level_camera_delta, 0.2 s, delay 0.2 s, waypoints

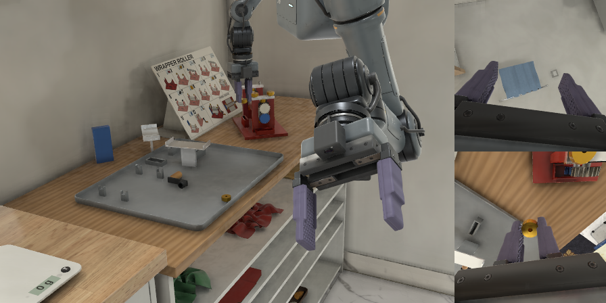R 36 480 1772, 0 100 0, 95 0 32, 24. L 120 291 524, -11 54 -83, 81 -44 -39, 94. Base. Camera 1499, -1 35 94, 100 4 0

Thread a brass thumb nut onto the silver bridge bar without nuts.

R517480567500465500476 L500500500 B500500500
